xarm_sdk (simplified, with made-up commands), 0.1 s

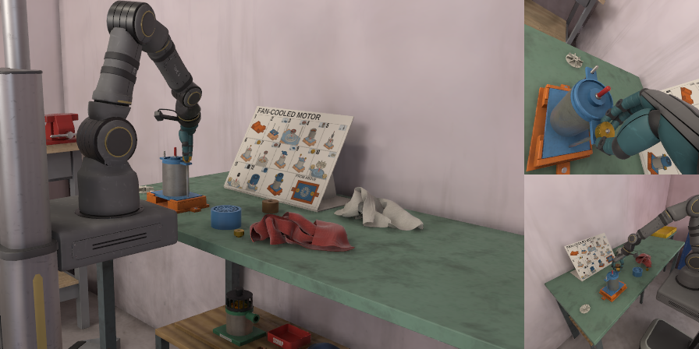R 432 221 155, -1 -1 -100, 67 74 -2, 17, tips 12 25 104, 20 53 106, 5 55 105. Base. Camera -621 -1223 463, 67 72 -20, 73 -68 1
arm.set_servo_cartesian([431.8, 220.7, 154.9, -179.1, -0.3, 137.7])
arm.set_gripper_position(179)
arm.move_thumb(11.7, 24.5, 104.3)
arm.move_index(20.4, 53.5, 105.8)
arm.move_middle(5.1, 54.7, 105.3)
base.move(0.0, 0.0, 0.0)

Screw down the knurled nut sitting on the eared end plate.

arm.set_servo_cartesian([431.7, 220.9, 154.7, -179.1, 0.3, 119.5])
arm.set_gripper_position(25)
arm.move_thumb(14.1, 39.9, 98.8)
arm.move_index(18.4, 43.2, 102.6)
arm.move_middle(5.0, 47.5, 102.7)
base.move(0.1, -0.2, 0.0)
